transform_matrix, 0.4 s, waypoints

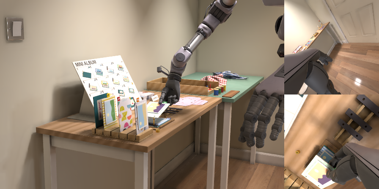R 256 -505 80, 78 53 -33, -25 -23 -94, 0, tips 15 39 124, 21 55 125, 5 54 125, -12 43 56, -28 40 51. L 593 425 239, 0 0 -100, -100 0 0, 96, tips 15 12 123, 26 -105 124, 5 -106 125, -16 -106 122, -40 -102 103. Base. Camera 1124 891 439, -47 -86 -19, -88 48 1
right matrix: 0.571 -0.247 0.783 0.256 -0.820 -0.229 0.525 -0.505 0.050 -0.942 -0.333 0.080; gripper: 0.000; thumb: 0.015 0.039 0.124; index: 0.021 0.055 0.125; middle: 0.005 0.054 0.125; ring: -0.012 0.043 0.056; little: -0.028 0.040 0.051
left matrix: 0.000 -1.000 0.000 0.593 -1.000 0.000 0.000 0.425 0.000 0.000 -1.000 0.239; gripper: 0.096; thumb: 0.015 0.012 0.123; index: 0.026 -0.105 0.124; middle: 0.005 -0.106 0.125; ring: -0.016 -0.106 0.122; little: -0.040 -0.102 0.103
base: 0.000 0.000 0.000

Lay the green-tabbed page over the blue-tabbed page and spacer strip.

right matrix: 0.569 -0.246 0.785 0.258 -0.821 -0.229 0.523 -0.504 0.051 -0.942 -0.332 0.080; thumb: 0.016 0.050 0.120; index: 0.021 0.049 0.123; middle: 0.005 0.049 0.122; little: -0.027 0.040 0.051
